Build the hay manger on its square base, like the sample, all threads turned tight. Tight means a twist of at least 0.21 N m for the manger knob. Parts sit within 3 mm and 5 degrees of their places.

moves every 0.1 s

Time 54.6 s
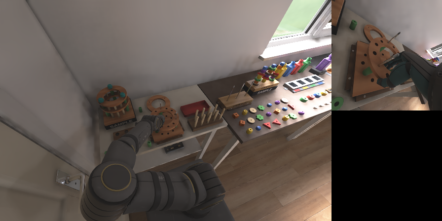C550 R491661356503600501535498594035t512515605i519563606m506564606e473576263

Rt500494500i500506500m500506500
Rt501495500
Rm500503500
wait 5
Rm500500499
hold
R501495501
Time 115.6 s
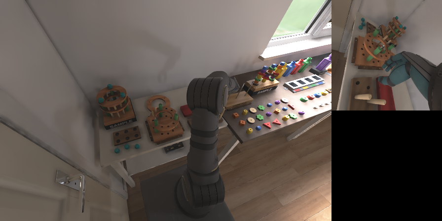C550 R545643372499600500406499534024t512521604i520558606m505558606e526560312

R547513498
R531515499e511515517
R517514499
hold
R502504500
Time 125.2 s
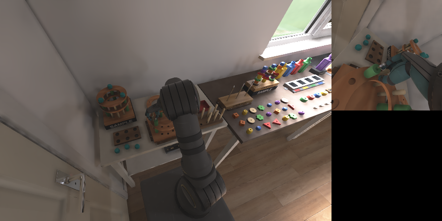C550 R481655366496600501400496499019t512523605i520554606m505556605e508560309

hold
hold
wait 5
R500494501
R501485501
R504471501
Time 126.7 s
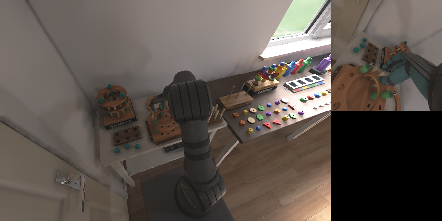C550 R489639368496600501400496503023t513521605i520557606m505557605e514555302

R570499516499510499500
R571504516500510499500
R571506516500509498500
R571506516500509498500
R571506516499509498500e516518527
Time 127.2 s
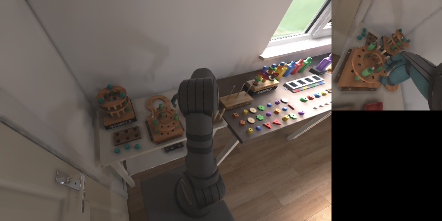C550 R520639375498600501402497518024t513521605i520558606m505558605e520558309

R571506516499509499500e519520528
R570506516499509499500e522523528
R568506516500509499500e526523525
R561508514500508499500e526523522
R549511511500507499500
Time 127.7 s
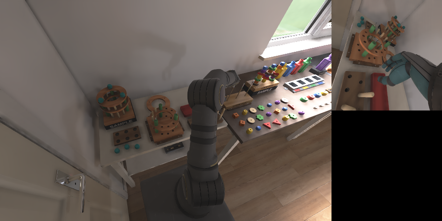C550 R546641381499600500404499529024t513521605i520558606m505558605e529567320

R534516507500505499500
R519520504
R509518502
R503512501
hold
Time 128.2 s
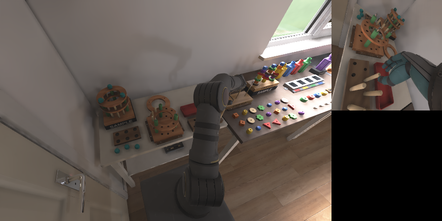C550 R557648384499600500406499534024t513521605i520558606m505558605e534572325

hold
hold
R500500500
R500501500t500503500i500497500m500497500
R500509500t500505499i500497499m500498499
R499517500t500502500i500498500m500498500
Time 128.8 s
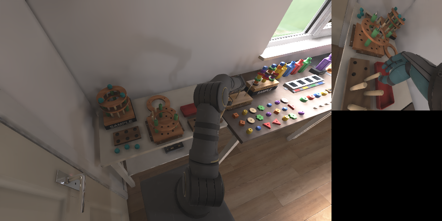C550 R557650384500600500406500534018t513524604i520555605m505555605e534573325

R499523500t500503499i500498499m500498499
R499524500t500499500i500499500m500499500
R500518500500500499500
hold
Ri500501500
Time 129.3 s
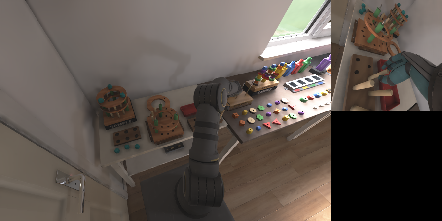C550 R557657384500600500406500534018t513524604i520554605m505554605e535576327

Rt500501500i500498500m500498500
Rt500504500i500496500m500496500
Rm500496500
Rt500503500i500495500m500496500
Rt500503500i500495500m500495500
Rt499503500i500495500
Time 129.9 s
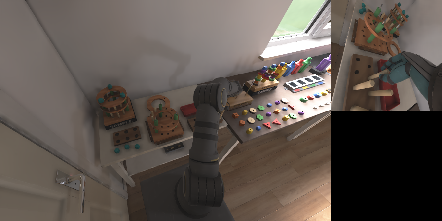C550 R557657384500600500406500534008t513528604i520548605m505549605e535576327

Rt499503500i500495500m500495500
Rt499500500i500498500m500499500
Rt501505499i499498499m500498499
Rt501509497i498497498m500497498
Rt502512496m500496497
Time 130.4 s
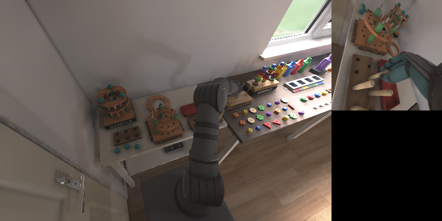C550 R557657384500600500406500534005t513529604i520546605m505547605e535576327

Ri499496498
Rt501510497i499494498m500494498
hold
hold
hold
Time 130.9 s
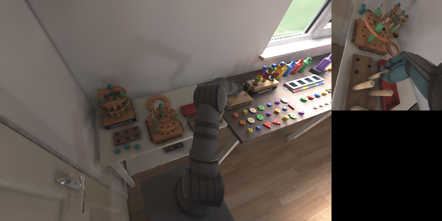C550 R557657384500600500406500534004t513529604i520546605m505547606e535576327

R500491500
R500481500
R500465500
R498452500e494483488
R492442501e490480485
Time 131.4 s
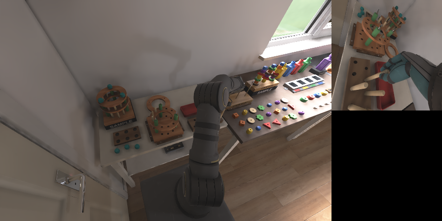C550 R557650384500600500406500534004t513529604i520546605m505547606e534572324

R485439501500501500500
R476448502500505500500
R469460503500511501500
R465474503501517501500
R463484504501521501500
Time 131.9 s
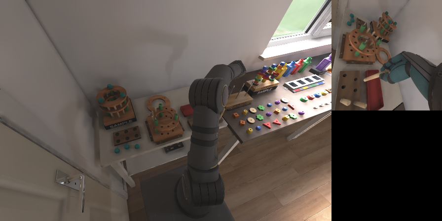C550 R549629385500600500409500540004t513529604i520546605m505547606e527562316

R459492504501523501500
R455496504501523501500
R450499504501523501500
R448500504501523501500
R447501505501523500500
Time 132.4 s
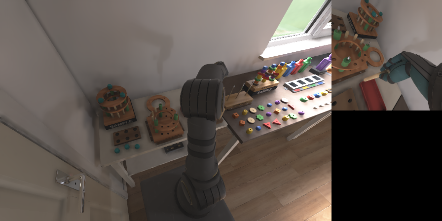C550 R529627386500600502428498570004t513529604i520546605m505547606e520554303

R447501505501523500500e485490474
R447502505501523500500
R448502505501523501500i499496499m499494497
R454501505501522501500
R462502504501519501500
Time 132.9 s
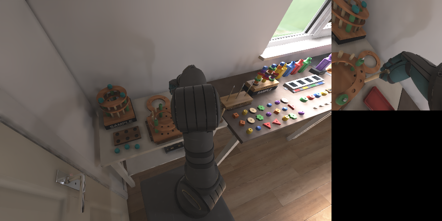C550 R508628388500600503454498589004t513530604i520546606m505546605e514551293

R473506503501513500500
R482510502501507500500
R491510502
R496506501
hold
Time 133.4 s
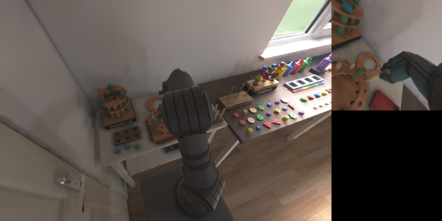C550 R500630389501600504465497594004t513530604i520546606m505546605e510551293

hold
hold
R501500501500500502500
R501501502499500503500
R501501502499500503500
hold
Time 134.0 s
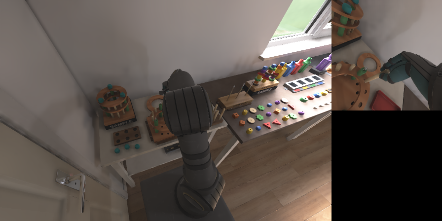C550 R500631389498600503465496594004t513530604i520546606m505546605e510552293

R500502501
R500503500
R500504500
R500504500
R500504500
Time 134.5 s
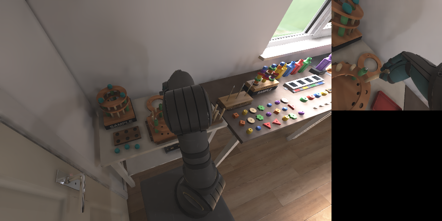C550 R500632389498600503465496594004t513530604i520546606m505546605e510552294

R501504500
Rt499510497i499495498
hold
R500500501
hold
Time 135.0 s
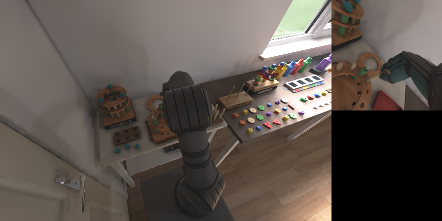C550 R500633389498600503465496594003t513530604i520545605m505546605e510552294

hold
R500504500
R501511500
R501523500
R500533501501500500500
R500540500
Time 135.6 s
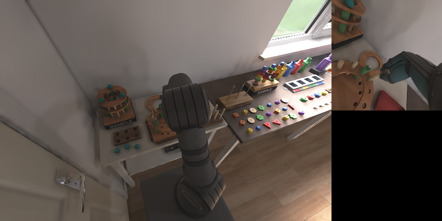C550 R500637389498600503465496594003t513530604i520545605m505546605e510553297

R500541500
R501534500e496510517
R501527500500501499500e496509513
R500520500e496507510
R500516500
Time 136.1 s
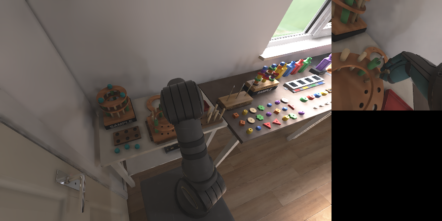C550 R500652389498600504465496594003t513530604i520545605m505546605e509557304

hold
hold
hold
hold
Rt500508498i499497499m500495498
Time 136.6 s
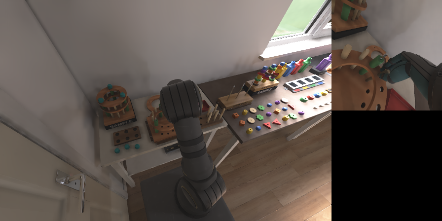C550 R500655389499600504466496594003t513530604i520545605m505546605e509558305

R500500501t500503499i500499499m500498499
Rt500499500i500501500m500501500
Rt500499500i500501500m500501500
Rt500498500i500502500m500502500
Rt500498500i500503500m500502500
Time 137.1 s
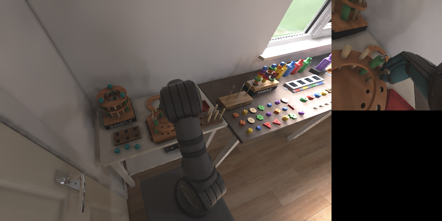C550 R500655389499600504466496594007t512528605i521547605m505548606e509558305

Rt500495500i500508500m500507500
Rt500494500i500509500m500508500
Rt500496500
Rm501503500
hold
hold
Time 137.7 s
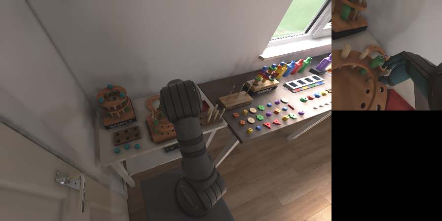C550 R500655389499600504466496594022t512522605i521557605m506557606e509558305

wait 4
R501498500
R501491500
R503482499500499500500t500499500i499501500m500501499
R512474498500496500500
R523472496500493500500i500501500
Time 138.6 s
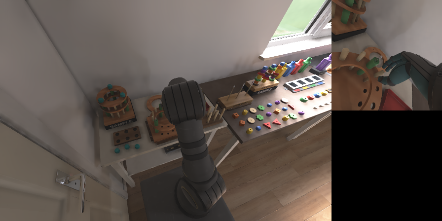C550 R501651389499600504464496593023t512521605i520557605m506557605e510556303

R537479493500487500500
R548488490499481500500
R557496488499477499500
R562499488499476499500
R564500487499476499500
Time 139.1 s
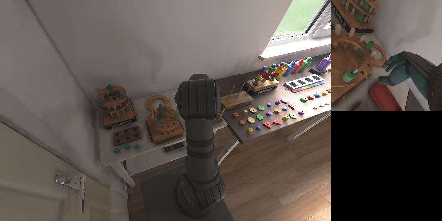C550 R522645385499600503439497580024t512521605i520558605m506558605e518554303

R565500487499476499500
R566500487499475499500
R565501487499475499500e524520529
R565501486498475499500e526523529
R564501486498476499500e529526528
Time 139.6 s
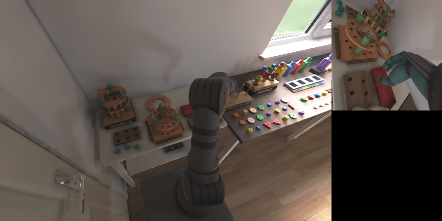C550 R546645380499600502418498557024t512521605i520558605m506558605e527561314

R558500487499477500500
R550502489499479500500
R536506492499486500500
R523511495499492499500
R511510498
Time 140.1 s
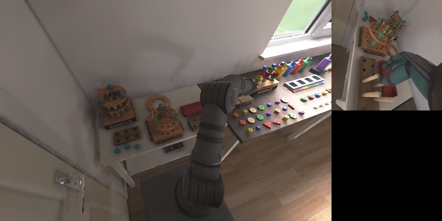C550 R565647376499600500406499534024t512521605i520558605m506558605e538570322

hold
hold
hold
hold
R499508500t500501500
R499517500t501506499i499498500m500498500
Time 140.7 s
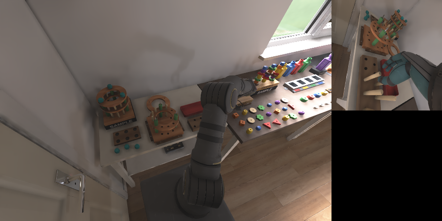C550 R566650376500600500406500533023t512522605i520558605m506558605e539571322

R498523499500501500500t500503500i500498500m500499500
R498524499t500502500i500499500
R499516500t500505499i500497500m500498500
R500509500t501500500i500499500m500500501
R500503500t500504499i500498499m500498499
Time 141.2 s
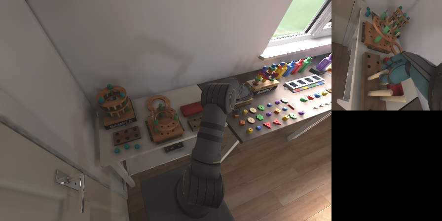C550 R566657375500600500406500534016t513526604i520555605m506556605e540573324

Rt500500501i500498500m500498500
Rt500502500i500496500m500495500
Rt500502501
Rt500504500i500496500m500495500
Rt500504500i500496500m500495500
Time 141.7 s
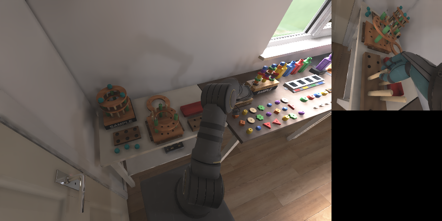C550 R566657375500600500406500534008t513530605i520550605m506550605e540573324

Rt500505500i500496500m500495500
Rt499500500m499500500
Rt500505498i500499499m500499499
Rt501509497i499498499m500497498
Rt501512495i499497498m500494497
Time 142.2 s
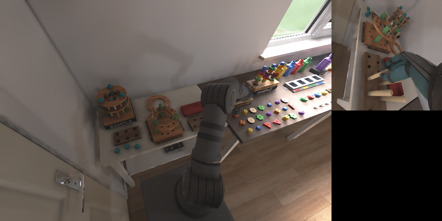C550 R566657375500600500406500534005t513531604i520548605m506549605e540573324

Rt501510496i499496498
Rt501510497i499495499
Ri499495499
hold
hold
R500492500
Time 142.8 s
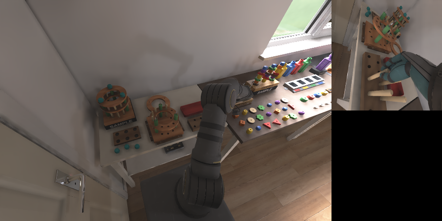C550 R566657375500600500406500534004t513532604i520548605m506549605e540573324

R499481500
R498466501
R495454501e491482488
R487451503500497500500e487482487
R478455504500493500500
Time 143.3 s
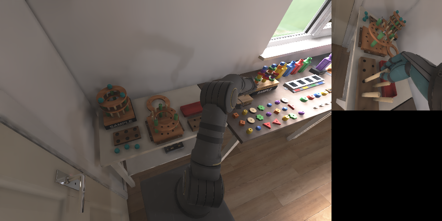C550 R565644376500600500406500533004t513532604i520548605m506549605e537568321

R469466506500487501500
R463476507500482501500
R457483508500478501500
R452486508501477501500
R448488509501477501500
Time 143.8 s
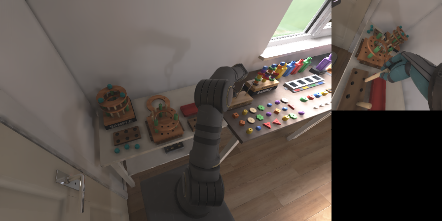C550 R549633378499600500400499510004t513532604i520548605m506549605e532565318

R448488509501477502500
R447488509500477502500
R448488509500477502500
R447489509500477501500
R448489509500477501500e482511510
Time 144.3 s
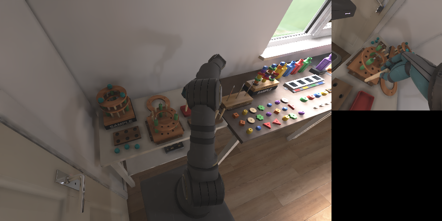C550 R530629381497600500402497480004t513532604i520548605m506549605e526566320

R450489509501477501500
R455491508501479501500
R464497507501483501500
R473504505500488501500
R483512503
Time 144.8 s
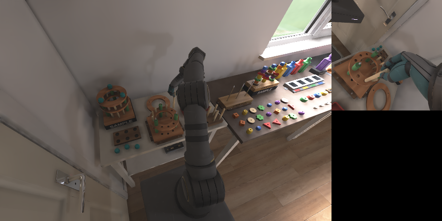C550 R511626385496600500413497451004t513532604i520548605m506549605e520571324

R491516502
R497513501
hold
hold
hold
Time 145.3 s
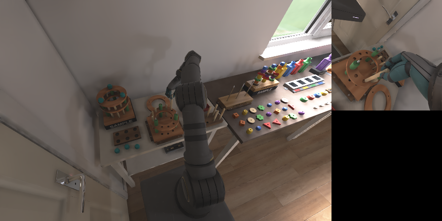C550 R508630385496600500414496449004t513532604i520548605m506549605e519573325

hold
R502501501499500499500
R503502501498500498500
hold
R502501501498500499500
R501501501
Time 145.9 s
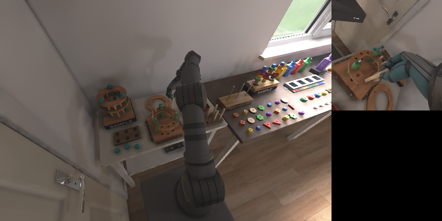C550 R509631385498600498414497449004t513532604i520548605m506549605e520574326

R500502501
R500504500
R500504500
R500504500
R500503500
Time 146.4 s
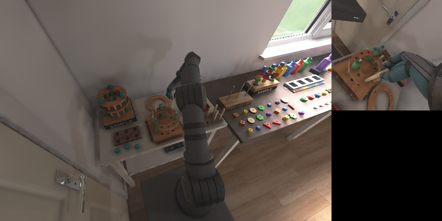C550 R509633386498600497414497449004t513532604i520548605m506549605e520575327

R500502500
hold
hold
hold
R500505500
R500511500
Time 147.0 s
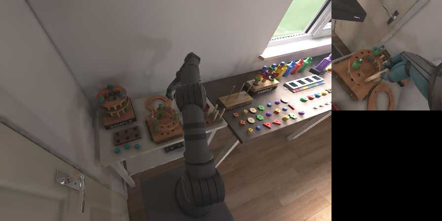C550 R509634386498600497414497449004t513532604i520548605m506549605e520575327

R500523500
R501533500500500501500
R501540500
R501541500501500501500
R500534500
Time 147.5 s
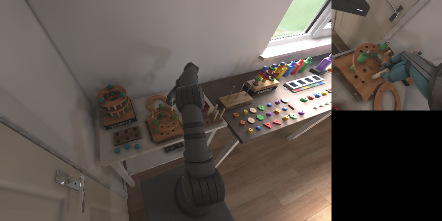C550 R509646386497600497414496449004t513532604i520548605m506549605e519579329

R500526499
R500519500e496508504
R500516500
R500511500
hold
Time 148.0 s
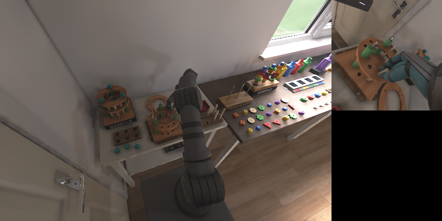C550 R509655385496600498414496449004t513532604i520548605m506549605e518582330

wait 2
Rt500505498i499497499m500497499
Rt500501500i500500501m500499500
Rt500499500i500501500m500501500
Rt500499500i500502500m500502500
Rt500498500i500502500m500503500
Rt500497500i500503500m500503500
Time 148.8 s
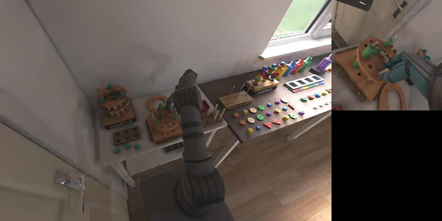C550 R509656385496600498414496449009t513529605i520551606m506552605e518582330

Rt500493500i500507500m500507500
Ri500506500m500505500
Rm500503500
hold
Rt500499500
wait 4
R500499500
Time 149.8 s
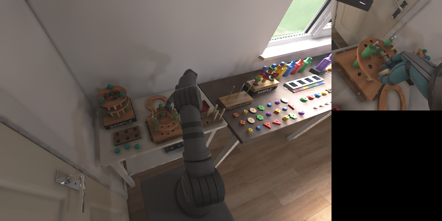C550 R509656385496600498414496449022t513522605i520557606m506557605e518582331

R500495500
R501487500
R505475500
R513463501
R521462501500504500500t500499500i500501500m500501500
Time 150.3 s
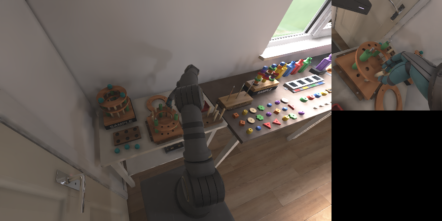C550 R511647386496600498414496449022t513522605i520557606m506557605e519580329

R526471500500510500500
R531484500500516499500t500499500
R538494501500520499500
R545499501499522499500
R551502501500523499500e517496498
